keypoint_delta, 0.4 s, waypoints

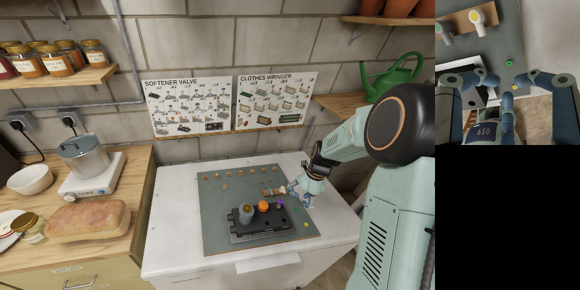R 344 613 404, 0 100 0, 83 0 -56, 24, tips 0 -20 132, 17 10 132, -17 10 132. Base. Camera 704, 0 63 78, 100 0 0

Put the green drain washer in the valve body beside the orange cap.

R503532501504500510498499489t500500500i501501500m499501500 B500500500
